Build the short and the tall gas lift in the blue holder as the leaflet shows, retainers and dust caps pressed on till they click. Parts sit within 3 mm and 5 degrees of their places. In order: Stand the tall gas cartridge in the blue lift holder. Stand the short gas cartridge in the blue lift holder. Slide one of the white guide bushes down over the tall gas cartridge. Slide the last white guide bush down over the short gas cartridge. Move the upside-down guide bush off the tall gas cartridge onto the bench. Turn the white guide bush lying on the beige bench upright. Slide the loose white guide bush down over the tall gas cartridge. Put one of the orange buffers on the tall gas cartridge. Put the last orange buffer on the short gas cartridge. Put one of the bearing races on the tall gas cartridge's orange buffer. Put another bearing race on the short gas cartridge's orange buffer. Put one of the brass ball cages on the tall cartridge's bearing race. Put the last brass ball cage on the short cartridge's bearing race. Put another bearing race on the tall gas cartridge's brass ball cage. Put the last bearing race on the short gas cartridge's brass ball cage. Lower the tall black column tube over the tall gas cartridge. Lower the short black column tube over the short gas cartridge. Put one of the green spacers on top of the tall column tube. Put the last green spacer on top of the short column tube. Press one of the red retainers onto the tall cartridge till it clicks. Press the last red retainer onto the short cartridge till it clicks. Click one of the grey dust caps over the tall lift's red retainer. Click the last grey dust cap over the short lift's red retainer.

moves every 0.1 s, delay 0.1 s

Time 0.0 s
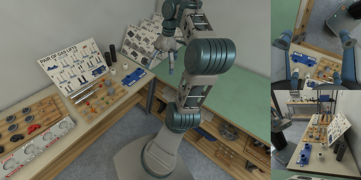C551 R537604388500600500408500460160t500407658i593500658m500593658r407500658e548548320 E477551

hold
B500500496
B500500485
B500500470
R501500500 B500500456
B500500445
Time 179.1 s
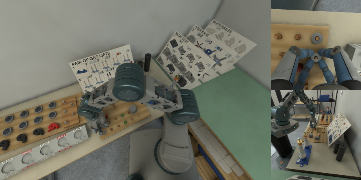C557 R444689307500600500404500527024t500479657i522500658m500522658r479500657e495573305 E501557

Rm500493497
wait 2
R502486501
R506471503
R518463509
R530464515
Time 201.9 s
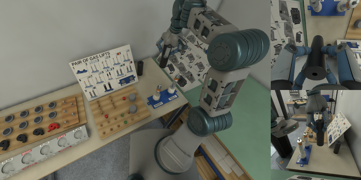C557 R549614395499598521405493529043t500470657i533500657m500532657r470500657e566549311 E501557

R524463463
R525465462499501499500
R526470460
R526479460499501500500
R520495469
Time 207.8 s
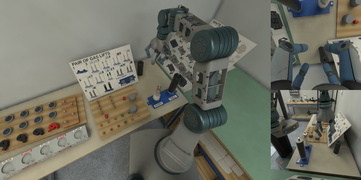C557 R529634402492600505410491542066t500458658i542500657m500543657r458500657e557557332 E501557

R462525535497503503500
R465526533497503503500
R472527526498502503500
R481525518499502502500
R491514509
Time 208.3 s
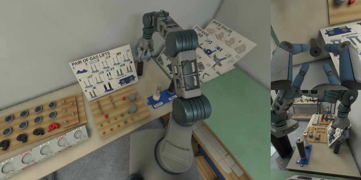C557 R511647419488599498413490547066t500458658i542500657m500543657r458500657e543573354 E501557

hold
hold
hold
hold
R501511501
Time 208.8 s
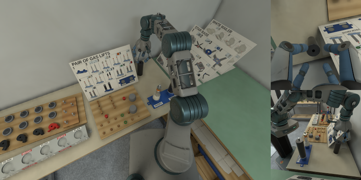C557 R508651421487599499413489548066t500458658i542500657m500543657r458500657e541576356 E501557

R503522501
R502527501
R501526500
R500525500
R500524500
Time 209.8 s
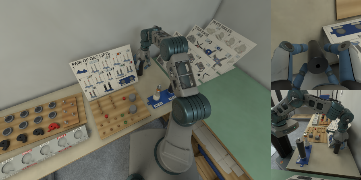C557 R509670422486599499413489548066t500458658i542500657m500543657r458500657e540583359 E501557

hold
Rt500505500i495500500m500496500r505500500
hold
Rt500505500i495500500m500496500
Rt500505500i495500500m500496500r504500500
Rt500505500i495500500m500496500r504500500
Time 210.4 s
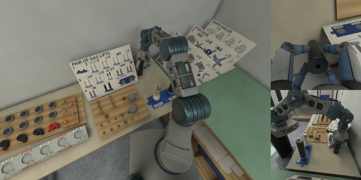C557 R509670422487599499413489548058t500463658i538500657m500539657r462500657e540582359 E501557

Rt500505500i495500500m500496500r504500500
Rt500505500i495500500m500496500r504500500
Rt500500499i499500500m500496500r504500500
Rt500499500i501500500m500496500r504500500
Rt500505499i494500498m500495499r505500499
Rt500512496i484500494m500488495r512500495
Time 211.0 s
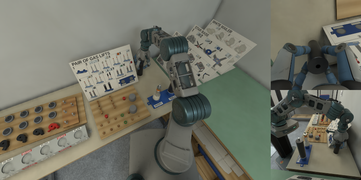C557 R509670422487599499413489548048t500466658i534500658m500534658r467500658e540582359 E501557

Rt500517493i476500490m500480491r520500491
Rt500516493i476500490m500478491r522500490
hold
Rt500515494
R500499500500500501500
hold
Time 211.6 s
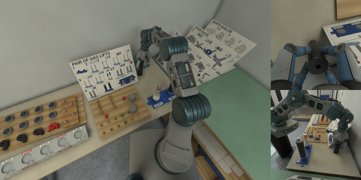C557 R509671422487599499413489548044t500469657i532500657m500532657r469500657e540582359 E501557

hold
hold
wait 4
R500486499500502500500
R501474499500505500500
R504468497501510500500
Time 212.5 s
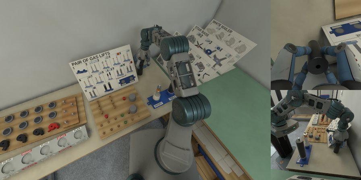C557 R509667421486599499414488550044t500469657i532500657m500532657r469500657e541581358 E501557

R509469494500515500500
R513471491500518500500
R515475490500519500500
R516479489499519500500
R517481489499519500500e514485482
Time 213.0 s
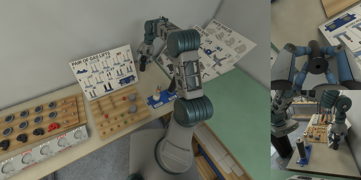C557 R514653418486599504433488573044t500469657i532500657m500532657r469500657e545570351 E501557

R517482488500518500500
R519483487500518500500
R518485488500518500500
R518487488499519500500
R518487487499518500500
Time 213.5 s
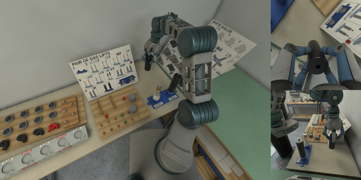C557 R524645412488599508462488592044t500469657i532500657m500532657r469500657e551562341 E501557

R519487487500518500500
R518487486500518500500i477499490m501479491r521499491
R517486485500519500500
R516485484499519500500
R515485482499518500500
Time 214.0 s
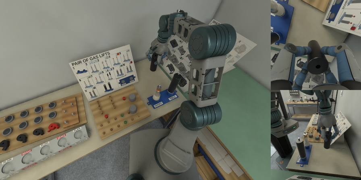C557 R534637404492599512499488599044t500469657i532500657m500532657r469500657e557554329 E501557

R514485480500518500500
R513484478500518500500t500514495i477499490m501479491r521499491
R511482475500518500500i477499491m501479491r521499491
R510480472499517500500i477499491m501479491r521499491
R506477464499511500500i477499490m501479490r521499490
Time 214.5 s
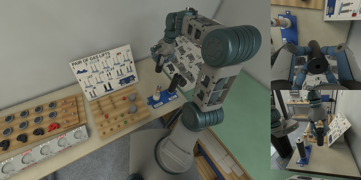C557 R541630393495599514528488595044t500469657i532500657m500532657r469500657e560549317 E501557

R502474457i477499490m501479491r521499491
R497473453i477499490m501479491r521499491
R493474452i477499490m501479491r521499491
R490477452i477499490m501479491r521499491
R490481453i477498490m502479491r521498491
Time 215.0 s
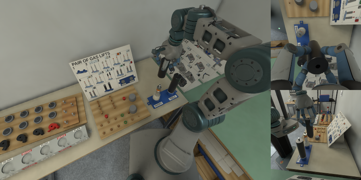C557 R540617370496599515535488593044t500469657i532500657m500532657r469500657e566545295 E501557

R491492460i477498490m502479491r521498491e518504474
R493501471i477498490m502479491r521498491
R497504485i477498490m502479491r521498491
Ri477498490m502479491r521498491
Ri477498489m502479491r521498490
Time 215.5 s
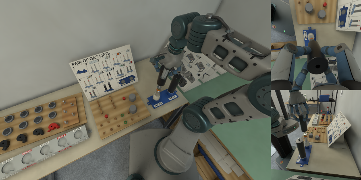C557 R537615355496599514535488593044t500469657i532500657m500532657r469500657e574547283 E501557

Ri477498489m502479491r521498490
Ri477498490m502479491r521498491
R499506499i477498490m502479491r521498491
R497520498499500500500i477498490m502479491r521498491
R497534498i477498490m502479491r521498490
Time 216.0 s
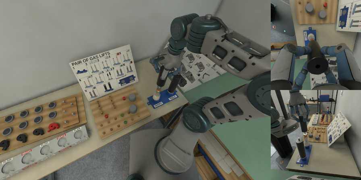C557 R537619354496599513535489593044t500469657i531500657m500532657r469500657e574547283 E501557

R499541499499500499500i477498490m502479491r521498490
R500543499i477498490m502479491r521498491
R500543500i477498490m502479491r521498491
R500538500i477498490m502479491r521498491
R501529499i477498490m502479491r521498491
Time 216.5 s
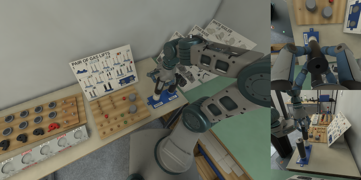C557 R536642354497599512535490593044t500469657i531500657m500532657r469500657e570545290 E501557

R501520499i477498490m502479491r521498491
R500515499i477497490m502479491r521497491e500499510
R500514500i477497490m502479491r521497491e501499510
R501514499i477497490m502479491r521497491e499501509
R500514500i477497490m502479491r521497491
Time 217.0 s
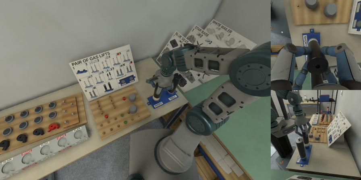C557 R536651354497599512535490593044t500469657i531500657m500532657r469500657e568545295 E501557

R500514500i477497490m502479491r521497491
R500511500i477497490m502479491r521497491
R500505499i477497489m502479491r521497490
Ri477497489m502479491r521497490
Ri477497490m502479492r521497491
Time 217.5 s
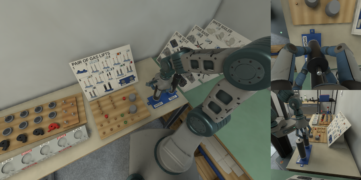C557 R536656354497599512535490593044t500469657i531500657m500532657r469500657e567546298 E501557

R500499500i477497490m502479491r521497491
Ri477497490m502479491r521497491
Ri477497490m502479491r521497491
R500500500t500507497i488498495m501489496r511498496
Rt500501500i500500499m500500501r500500499
Rt500498500i502500500m500502500r498500500
Rt500496500i504500500m500504500r496500500
Rt500491500i508500500m500508499r492500500
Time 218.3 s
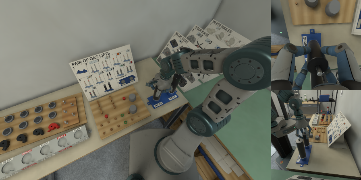C557 R536656354497599512535490593048t500467657i534500657m500535658r467500657e566546298 E501557

Rm500508500r492500500
Ri505500500m500504500r495500500
hold
hold
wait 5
R500484500t500512500i489500500m500489500r511500500
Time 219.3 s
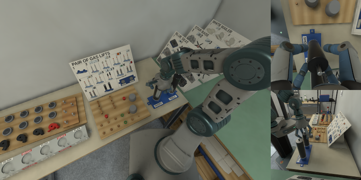C557 R536656354497599512535490593063t500459658i541500657m500541657r459500657e566546298 E501557

R500467500
R500455500t500512500i488500500m500489500r511500500
R497455499500500500500t500503500i495500500m500501500r504500500
R481472491499500500500t500506498i492500498m500492498r507500498
R465493483498499499500t500511496i484500494m500483494r516500494
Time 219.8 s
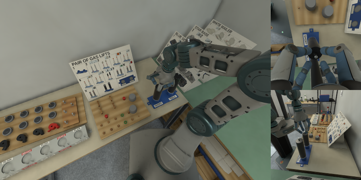C557 R536640354497599513535489593040t500472658i529500657m500531657r470500657e572545290 E501557

R455510479497498499500t500502500i498500500m500496500r503500500
R453519477497498499500i501500501m500502501r498500501
R454523477497498499500t500502499i496500499m500498499r503500499
R455524477497498499500t500498501i503500502m500502502r497500502
R455525477497498500500
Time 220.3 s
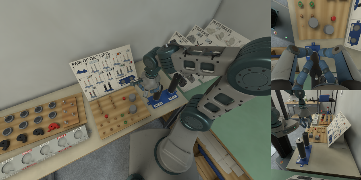C557 R514644343498600508532492594030t500476657i523500656m500525656r476500656e564545297 E501557

R456526477497498500500
R456527478497498500500i503500501
R456527479497498500500
R457529479497498500500
R460531480498498501500
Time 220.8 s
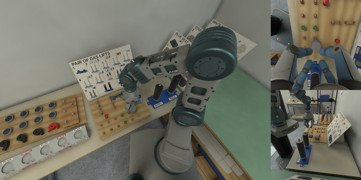C557 R491659331500600503529497596033t500474657i525500658m500526658r474500657e541547307 E501557

R469530485498498501500
R480525490
R491514495499499501500
R497504499
hold
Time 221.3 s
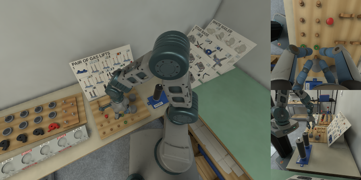C557 R477672323501600500526500596033t500474657i526500658m500526658r474500657e522552311 E501557

R500500501
hold
R500507500
R500519501
R500529501
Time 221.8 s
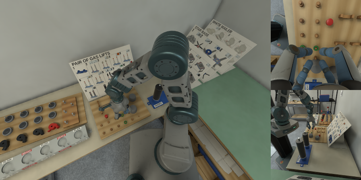C557 R476673324500600500526500597033t500474657i526500658m500526658r474500657e521552311 E501557

R500534502
R501531501
R500523500
R500513500
hold
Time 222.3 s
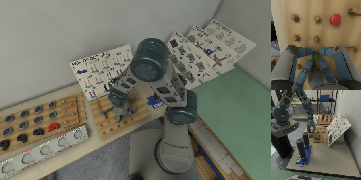C557 R477689324500600500526500597033t500474657i526500658m500526658r474500657e508560315 E501557

hold
Rt500505500i495500500m500495500r504500500
hold
Rt500505500i495500500m500495500r505500500
Rt500505500i495500500m500494499r505500500
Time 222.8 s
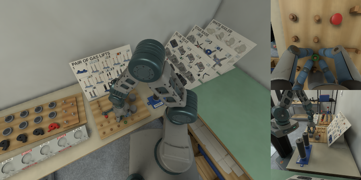C557 R477690324500600500526500597028t500478658i523500658m500525658r477500657e508560315 E501557

Rt500505500i495500500m500493499r505500500
Rt500500499i495500500r505500500
Rt500499500i499500500m500495500r499500500
Rt500504498i495500498m500496498r505500498
Rt500508498i493500496m500494497r508500496
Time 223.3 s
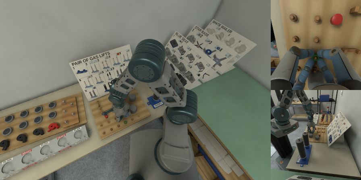C557 R476689324500600500526500597020t500480658i518500658m500519658r480500658e508560315 E501557

hold
Rt500505498m500494497
hold
hold
R501487501
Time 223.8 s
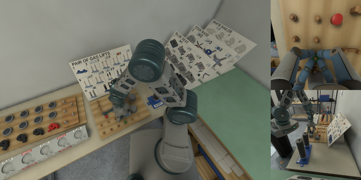C557 R477690324500600500526500597017t500482657i517500657m500518657r481500657e508560315 E501557

R504472502
R514461507
R524459512
R531460516
R536462518
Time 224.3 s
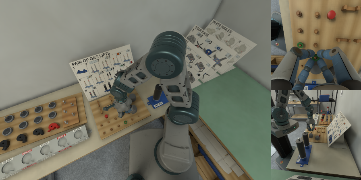C557 R482675327499600500526500597017t500482657i517500657m500518657r481500657e523552313 E501557

R538464519
R539466520
R540468520
R541469521
R541469521
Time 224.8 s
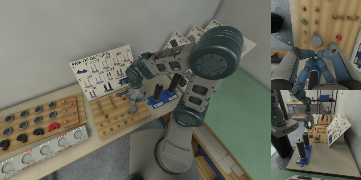C557 R504655338499600500526500597017t500482657i517500657m500518657r481500657e553545304 E501557

R541469521
R541470521
R542471521
R542472522
R543472522
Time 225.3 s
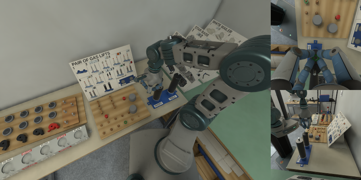C557 R525639349499600500526500597017t500482657i517500657m500518657r481500657e566545295 E501557

R543473522
R543474522
R544476523
R545479523
R545484523
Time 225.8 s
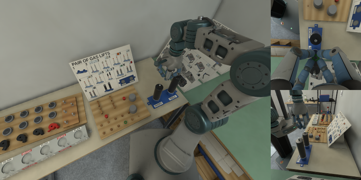C557 R546626360499600500526500597017t500482657i517500657m500518657r481500657e569545294 E501557

R544491522
R533504517
R519514510e506502510
R507512504
R502505501i494499498r507499497
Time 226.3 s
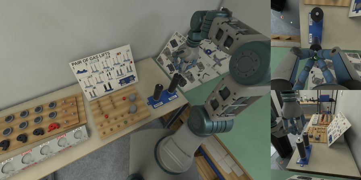C557 R565625370500600499526501597017t500482657i517500657m500518657r481500657e572546300 E501557

Ri494499498r507499497
Ri494499498r507499497
Ri494499497r507499497
R499505500
R499515501i494499497r507499497
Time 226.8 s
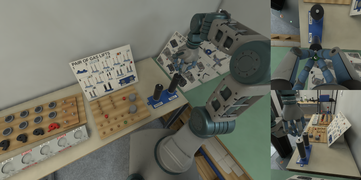C557 R565626370500600500526500597017t500482657i517500657m500518657r481500657e572546300 E501557

R500520501i494499497r507499497
R500518500i494499497r507499497
R500514499i494499497r507499497
R500513499i494499498r507499497
R500510500i494499498r507499497
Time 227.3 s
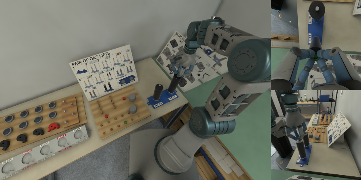C557 R565635370500600500526500597017t500482657i517500657m500518657r481500657e572546303 E501557

R500505500i494499498r507499497
Ri494499497r507499497
Ri494499497r507499497
Ri494499497r507499497
Rt500503499i496499498m500496498r505499498
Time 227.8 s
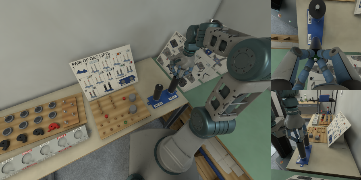C557 R565637370500600500526500597017t500482657i517500657m500518657r481500657e572547303 E501557

R500500500t500501499i499500499m500499499r502500499
Rt500499500i501500500m500501500r499500500
Rt500497500i503500500m500503500r497500500
Rt500495500i505500500m500505500r495500500
Rt500493500i507500500m500506500r493500500
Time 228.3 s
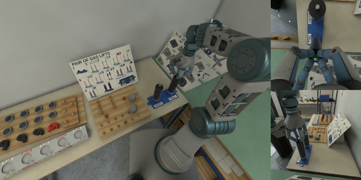C557 R565637370500600500526500597022t500480658i520500658m500520657r479500658e572547303 E501557

Rt500495500i505500500m500504500r496500500
hold
hold
hold
R500483500
R496468497
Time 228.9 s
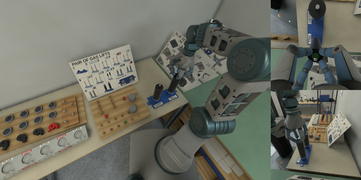C557 R565636370500600500526500597032t500474658i525500658m500525657r474500658e572546302 E501557

R481470487500498500500
R465483476500496500500
R456497470500495500500
R454507468500495500500
R455514468499495500500
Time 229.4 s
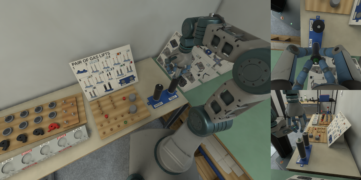C557 R553626362500600501522499598032t500474658i525500658m500525657r474500658e571545293 E501557

R455517468499495500500
R455518469499495501500
R455519469499495501500
R455521469499495501500
R456522469500494501500
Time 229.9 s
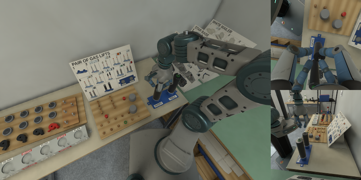C557 R529635345501600500513500599032t500474658i525500658m500525657r474500658e570545290 E501557

R456522469500494501500
R457522470499494501500
R457524471499495501500
R458526471500495501500
R459528471500495500500
